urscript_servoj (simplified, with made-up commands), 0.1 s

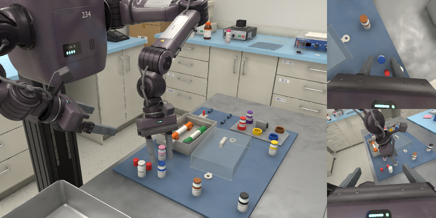R joints -20 59 23 137 -67 20 -120, 351 -143 1072, 19 84 -51, 95 -28 -11, 110. L joints 96 20 -113 109 -55 -19 -37, 454 -12 925, 31 -19 -93, -53 -85 0, 45. Torso joints 778. Base. Camera 868 -600 1420, -52 74 -43, 82 57 0
right: servoj([-0.3413, 1.0319, 0.4098, 2.3870, -1.1633, 0.3457, -2.1022])
right: rq_move(0)
left: servoj([1.6740, 0.3467, -1.9758, 1.8964, -0.9661, -0.3309, -0.6425])
left: rq_move(151)
set_torso([0.778])
set_base([0.000, 0.000, 0.0000])

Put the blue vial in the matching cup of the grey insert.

left: servoj([1.6322, 0.3311, -2.0024, 1.8631, -0.9319, -0.3599, -0.6698])
left: rq_move(169)
